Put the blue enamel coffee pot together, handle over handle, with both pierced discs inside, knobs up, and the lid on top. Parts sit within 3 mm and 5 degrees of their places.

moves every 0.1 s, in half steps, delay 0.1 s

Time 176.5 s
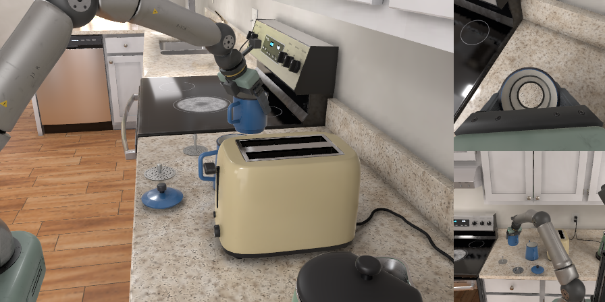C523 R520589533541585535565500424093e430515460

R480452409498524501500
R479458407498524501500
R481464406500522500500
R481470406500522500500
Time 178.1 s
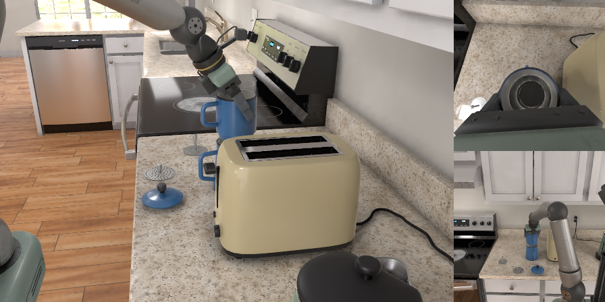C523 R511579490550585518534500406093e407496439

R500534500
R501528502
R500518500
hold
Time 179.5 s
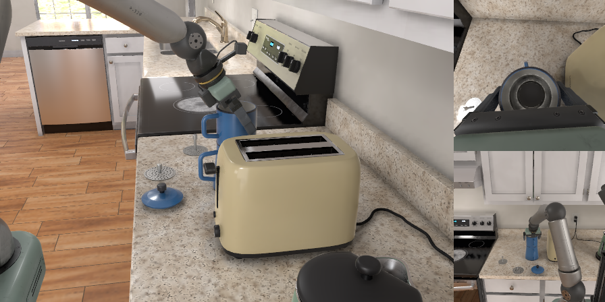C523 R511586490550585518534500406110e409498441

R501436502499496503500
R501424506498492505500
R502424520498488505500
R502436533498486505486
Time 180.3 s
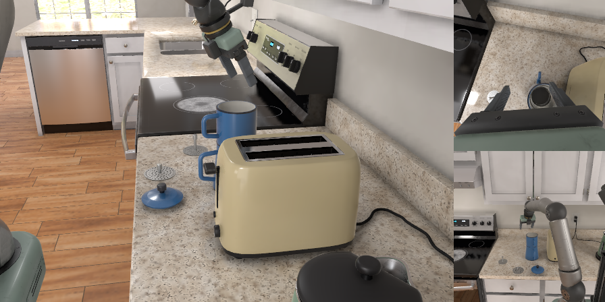C523 R511563501541588522547500412082e411498440

R476544586495480507500
R467554582495480507486
R461560576495480507500
R457564567495480507487
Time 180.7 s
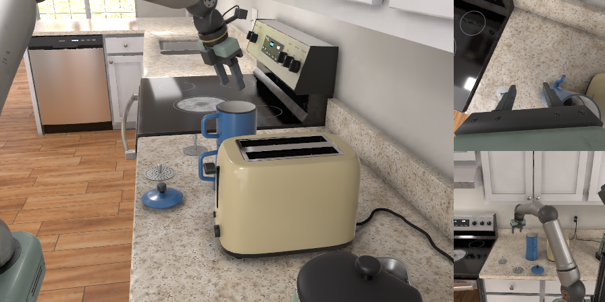C523 R505573522532592524561500421055e417503450

R449566562494480506500
R444568556494480506500
R443568549495480507500
R443566542495482507500
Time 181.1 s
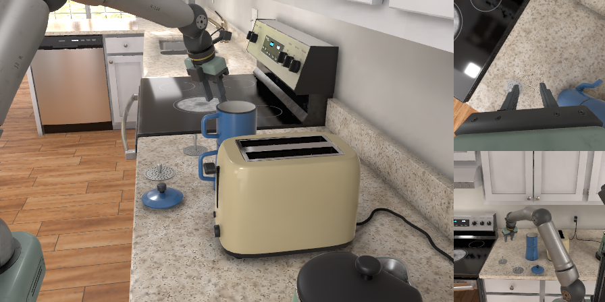C523 R493588535523594524573500431042e418508458

R446560534496484505500
R451554527495486503500
R461546517496490502500
R470540512497494504500
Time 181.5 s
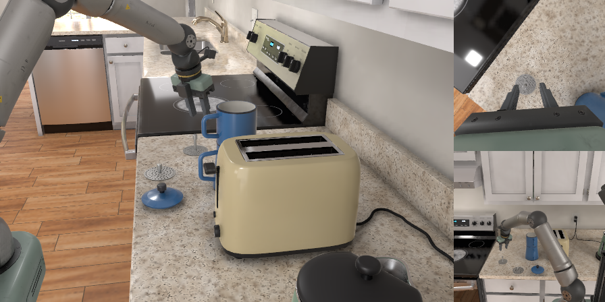C523 R483600542518596523580500440042e418512464

R485528506
R496520500500498500500
R499510498
hold
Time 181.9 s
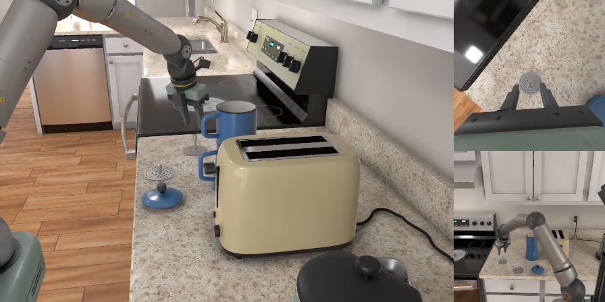C523 R479607543516596522582500442042e418513466

hold
hold
R502514499500500500486
R502528499
R500538500
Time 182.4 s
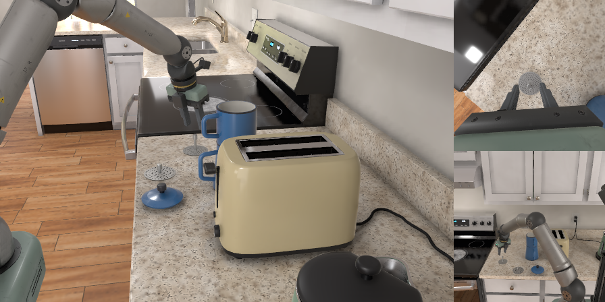C523 R479608543516596523582500442031e419513466

R500540500
R500532500
R500518500
R500506500
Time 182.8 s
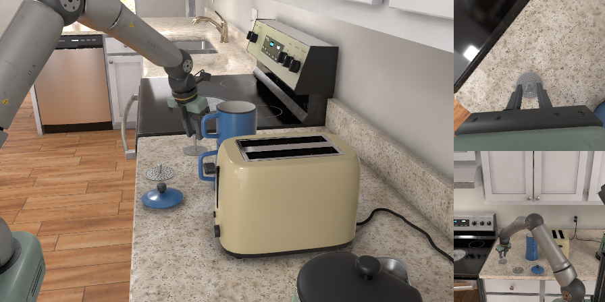C523 R479617543516596522582500442028e420516468

R500502500
R500500500500500500479
hold
hold
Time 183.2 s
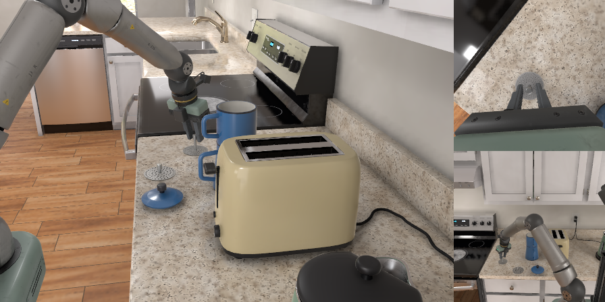C523 R479617543516596522582500442013e421516469

hold
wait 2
R500480500500502500500
R501456497500504500500
R503434494500506500500
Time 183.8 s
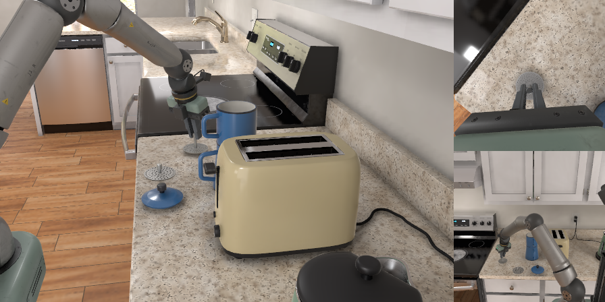C523 R479614543516596522581500442012e420516468

R507422487500510500500
R511412478500514500500
R517408468500514500500
R523410458498514501500
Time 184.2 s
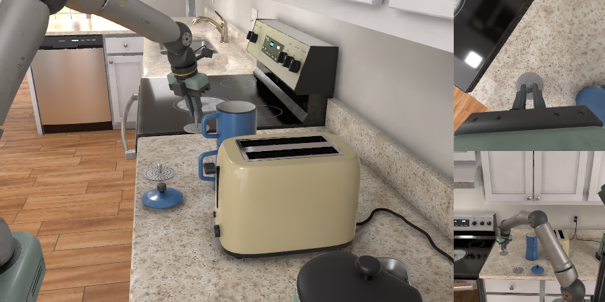C523 R481596539518596521576500435012e416510463

R527416449498514501500
R530422443500514500500
R534428436500514500500
R536434433500514500500
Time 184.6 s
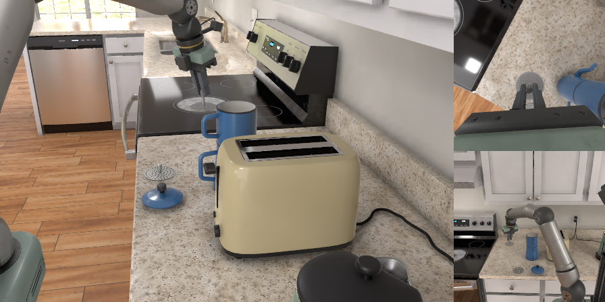C523 R487578527520596519568500427012e413504455

R539438429500514500500
R540444423500514500500
R541450421500514500500
R542456422500514500500
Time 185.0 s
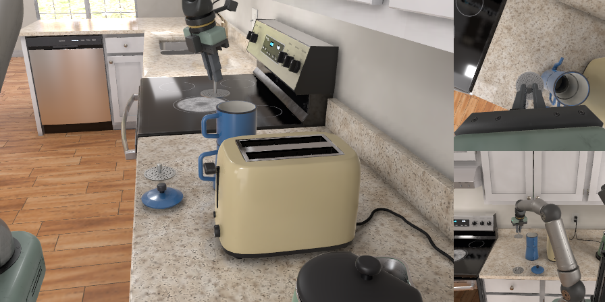C523 R495566513522596517561500421012e412500447

R542464422498514501500
R538476427498512501500
R532490437500510500500
R524510455499508498500
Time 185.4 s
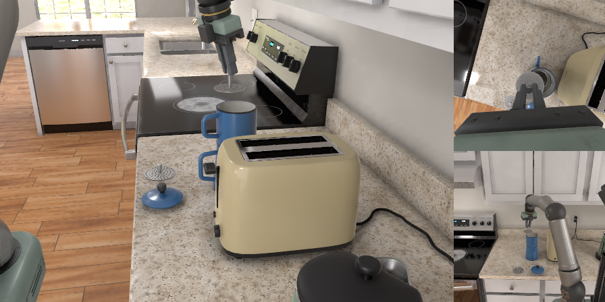C523 R505557494523596515552501414012e413499441

R515526474
R507528487500502500500
R503522496
R500512500
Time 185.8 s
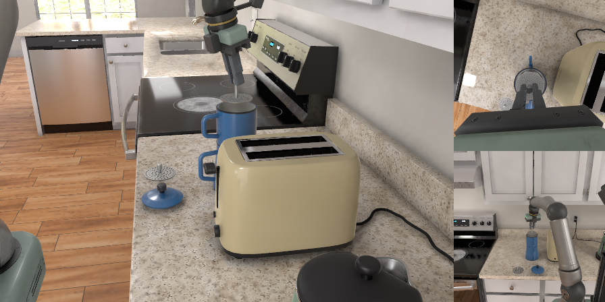C523 R508562489524596514549500413012e413498439

hold
hold
hold
R500510500
R500522500
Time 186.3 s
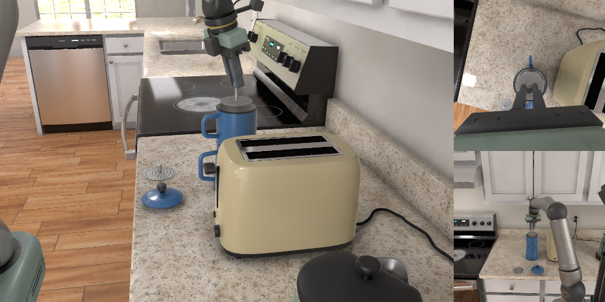C523 R508563489524596514549500413012e414498440

R501540502
R501558502
R500574500
R500580500
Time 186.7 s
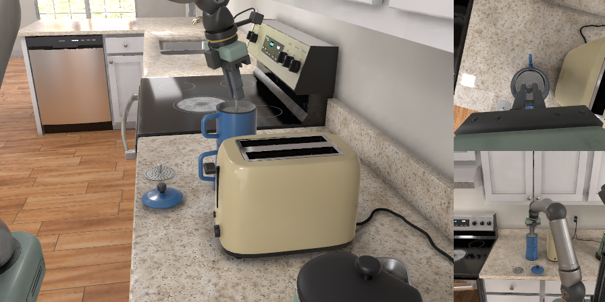C523 R508570489524596514549500413012e415499441

R500572500
R500556500
R500536500
R500520500
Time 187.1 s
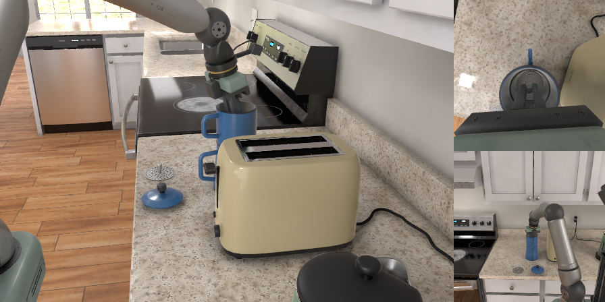C523 R508588489524596514549500413012e417501443

R500508500
hold
hold
R500500500500500500510
hold
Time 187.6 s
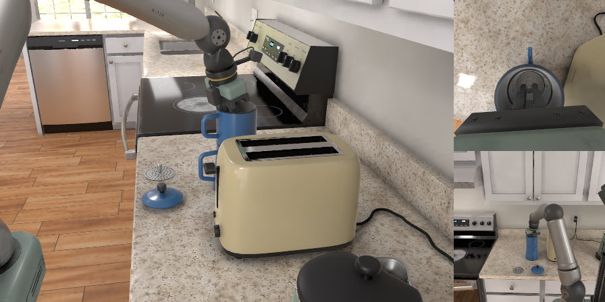C523 R508590489524596514549500413012e418501444

hold
hold
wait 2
R500480500
R500454500
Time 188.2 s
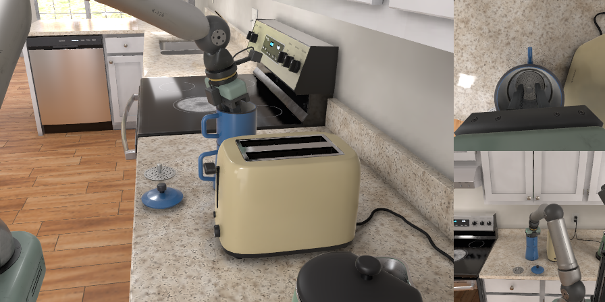C523 R508590489524596514549500413022e418501444

R500430500500498500500
R496420502501496497500
R486426503501494497500
R473442508503492496503
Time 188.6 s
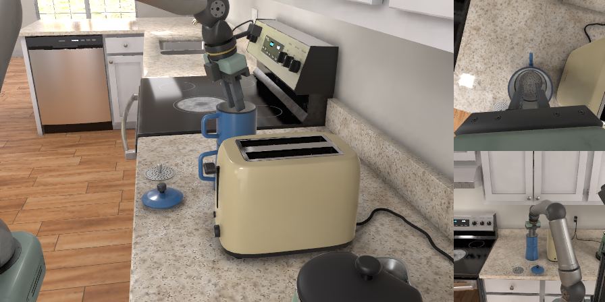C523 R507574489525596515551500414022e415499441

R454466516503492496500
R436490521503492496504
R421516527503488494500
R413536529505486493504
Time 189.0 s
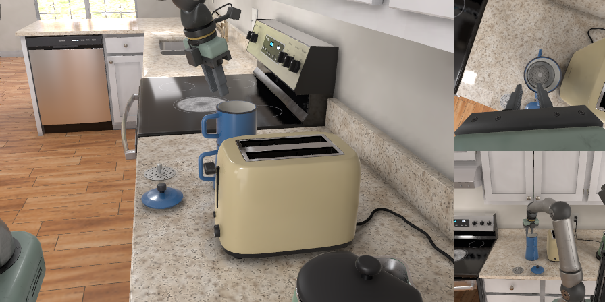C523 R498568492526595518556500417029e406495436

R413550529505486493500
R418558529504486495504
R421566527504486495500
R427570524506486494504
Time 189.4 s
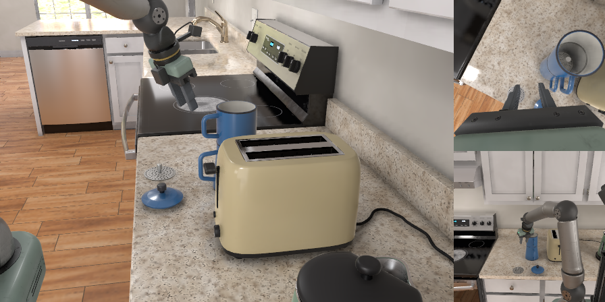C523 R477580500529592525565500424037e397492430

R433576523506486494500
R441580521506488494500
R454578516504488495500
R467572511504490495500
